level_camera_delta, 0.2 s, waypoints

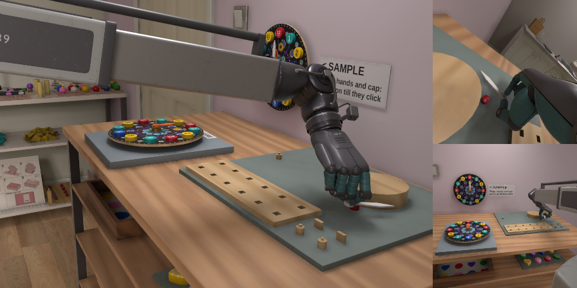R 237 321 738, 1 100 -4, 34 -4 -94, 0, tips 18 36 103, 19 61 104, 7 32 72, -8 28 66, -17 31 57. Base. Camera 350, 1 27 96, 100 -2 0

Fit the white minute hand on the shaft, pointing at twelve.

R472476533500495500501t500506497i501494497m500500498r500500497l501500500 B500500500
